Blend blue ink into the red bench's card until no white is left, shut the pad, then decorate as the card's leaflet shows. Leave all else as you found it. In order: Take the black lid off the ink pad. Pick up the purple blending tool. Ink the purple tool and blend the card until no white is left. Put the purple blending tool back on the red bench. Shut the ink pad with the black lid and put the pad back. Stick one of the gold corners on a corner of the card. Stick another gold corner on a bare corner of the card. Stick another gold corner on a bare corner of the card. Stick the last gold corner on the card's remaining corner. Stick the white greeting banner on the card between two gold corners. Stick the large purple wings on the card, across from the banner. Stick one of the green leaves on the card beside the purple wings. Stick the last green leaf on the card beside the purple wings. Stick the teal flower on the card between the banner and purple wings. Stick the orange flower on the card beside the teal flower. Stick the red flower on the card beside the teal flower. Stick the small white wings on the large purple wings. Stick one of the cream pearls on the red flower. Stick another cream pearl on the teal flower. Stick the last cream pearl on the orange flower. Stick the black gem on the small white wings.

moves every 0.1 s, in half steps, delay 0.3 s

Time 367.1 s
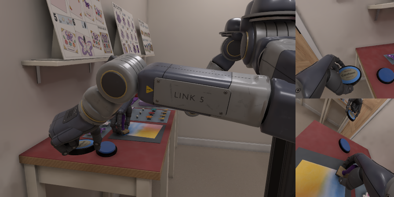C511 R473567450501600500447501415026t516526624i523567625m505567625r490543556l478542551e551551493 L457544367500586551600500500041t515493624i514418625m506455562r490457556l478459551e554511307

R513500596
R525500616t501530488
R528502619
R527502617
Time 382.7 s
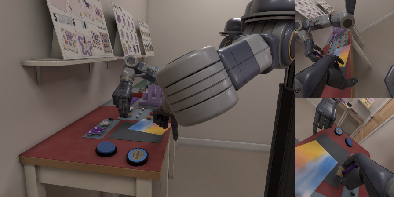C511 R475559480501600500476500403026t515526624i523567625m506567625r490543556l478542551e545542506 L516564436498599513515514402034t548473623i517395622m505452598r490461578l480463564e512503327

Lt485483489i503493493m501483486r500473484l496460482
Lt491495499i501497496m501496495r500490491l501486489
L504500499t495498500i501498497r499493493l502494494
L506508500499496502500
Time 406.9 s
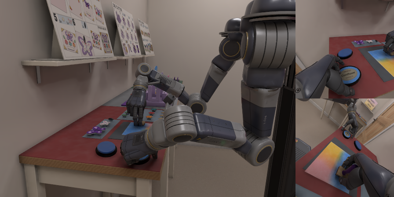C511 R491567478499600499478499403026t515526624i524567625m506567625r490543556l478542551e558553501 L490569404508579561599502484057t515502625i515405625m506457575r490460566l479461560e575559398

R494504423
R496504405
R499502401
R501502402
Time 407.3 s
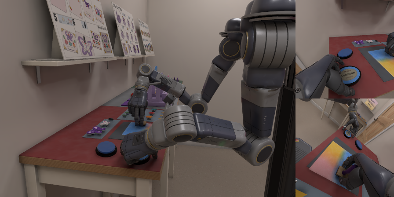C511 R491568475499600500478499403026t515526624i524567625m506567625r490543556l478542551e560553501 L490568404508579561599502484057t515502625i515405625m506457575r490460566l479461560e575559398

R500502412
R500502446
hold
hold
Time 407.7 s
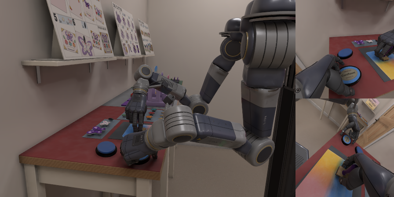C511 R490568455500600500478500402026t515526624i524567625m506567625r490543556l478542551e558554496 L490569404508579561599502484057t515502625i515405625m506457575r490460566l479461560e575559398

R502502499
Lt500498500i500504500
R510498509500498500500 Lt500497500i500505500
R518494524500496500500 Lt500497500i500505500
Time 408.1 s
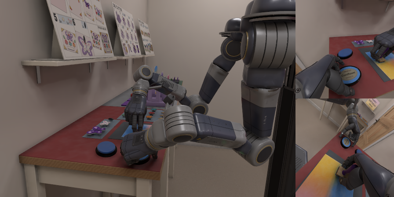C511 R490568451500600500478500402026t515526624i524567625m506567625r490543556l478542551e556554494 L490569404508579561599502484057t515502625i515405625m506457575r490460566l479461560e575559398

R521492555 Lt500497499i500505500
R525492583 Lt500497499i500505500
R525496596 Lt500496500i500505500
R524502593e522502525 Lt500494500i500505500
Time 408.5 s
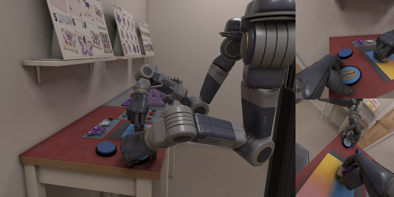C511 R492567455499600500480500402026t515526624i524567625m506568625r490543556l478542551e558554495 L490569404508579561599502484051t515499625i515410625m506457575r490460566l479461560e575559398

R521506569 Lt500494500i500505500
R515508540 Lt500496500
R507506517501500498500 Lt500484500i501517499m500500497r500500498l500499498
R500504506 Lt501472497i502528495r500500497l501500497
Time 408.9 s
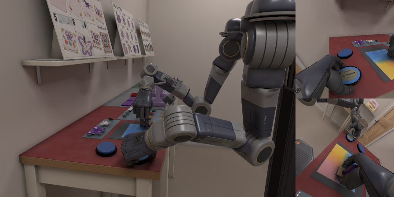C511 R497567475499600499479499402026t515526624i524567625m506568625r490543556l478542551e563555499 L490569404508579561599502484044t515494624i515415625m506457575r490460566l479461560e575559398

R477504506 Lt502467495i503532493m500500497r500500497l501500497
R457504510 Lt502466495i504533493m500500497r500500497l501500497
R482504503 Lt502466494m500500497r500500497
R521504494 Lm500500497r500500497l500500498
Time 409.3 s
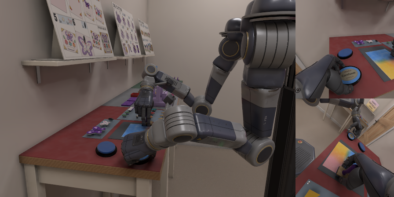C511 R498568478500600499480499402026t515527624i524567625m506568625r490543556l478542551e565556500 L490569404508579561599502484041t515493624i514418625m506456572r490460564l479461557e575559398

R503504497 Lm500500497r500500497l500500498
R456504506
R426504511 Lm500500497r500499498l500499498
R421504505
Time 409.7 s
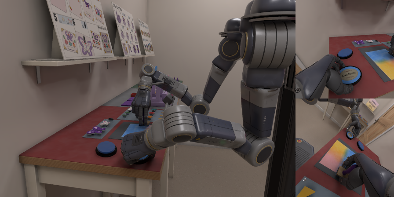C511 R496568479500600499479499402026t514527624i524567625m506568625r490543556l478542551e562555501 L490569404508579561599502484040t515492624i516417625m506456568r491460560l479461554e575559398

R443504468 Lm500500497r499499498
R467504423
R480504394 Lm500499499r499499499l500499499
R483504386
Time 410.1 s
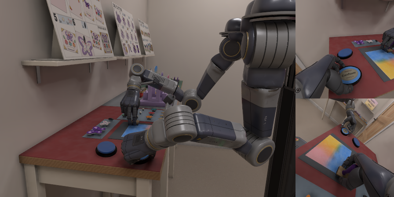C511 R482568480500600499480499402026t515526624i524567625m506567625r490543556l478542551e553549504 L490569404508579561599502484040t515492624i516417625m506456565r491459558l479460552e575559398

R485504385
R485504391 Lt503467495r500498499
R492502424
R499502462
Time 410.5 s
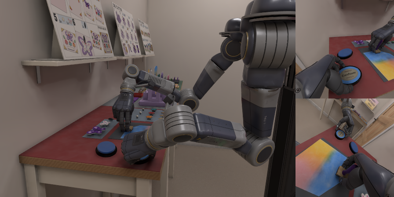C511 R477568459500600500480500402026t515526624i524567625m506568625r490543556l478542551e547547499 L490569404508579561599502484041t515492624i516417625m506455563r490459556l478459551e575559398

hold
hold
R503502497
hold
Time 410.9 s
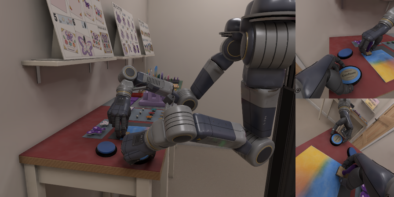C511 R475568446500600500479500402026t515526624i524567625m506567625r490543556l478542551e544546493 L490569404508579561599502484041t516492625i516418625m506455563r490457556l478459551e575559398

hold
hold
R519504535500498500500 L502484501
R534506573500496500500 L499464498
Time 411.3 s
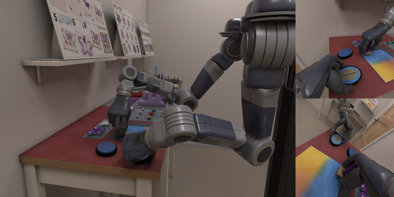C511 R475568445500600499479499402026t515526624i524567625m506568625r490543556l478542551e544546493 L490569404508579561599502484041t516492625i516418625m506455563r490457556l478459551e575559398

R541504592 L483442480498498501500
R540504594 L466430460496494501500
R531502585 L446442436494492500500e443500324
R521504573 L431458418492490500500
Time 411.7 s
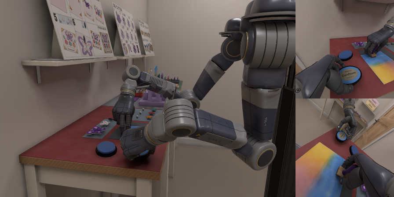C511 R479568455499600499481499402026t514527624i524567625m506568625r490543556l478542551e547548496 L489563403508579561599502484041t516493625i516418625m506455563r490457556l478459551e574560395

R511504545 L418460412491488501500
L417462410491486501500
R503502503502500499500 L424464414491488501500
L432468423491490501500
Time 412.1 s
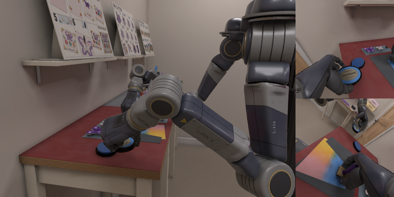C511 R485568472499600499481499402026t514527624i524567625m506568625r490543556l478542551e554551501 L476552388505583556600500491041t516492625i516418625m506455563r490457556l478459551e562560360

L450476445494492500500
L471486466496494501500
Rt505530489m499485495 L488492484
hold
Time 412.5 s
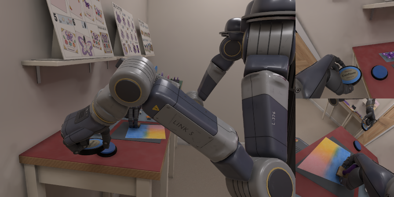C511 R485568473500600500481500402026t514527624i524568625m506568625r490543556l478542551e554551501 L460545370501586551600500499041t516492625i516418625m506455563r490457556l478459551e548550341

hold
L501500502
R501504502
R501494502
R502480499
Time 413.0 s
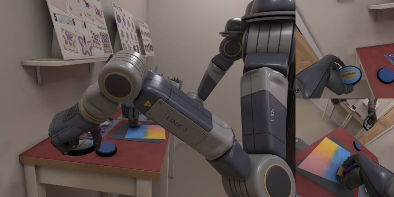C511 R485568473500600500481500402026t514527624i524568625m505568625r490543556l478542551e554551501 L457544367499587550600500500041t516492625i516418625m506455563r490457556l478459551e545547338

R510468476
R519464445500502500500
R526474416500504500500e501506482
R532488397500504500500
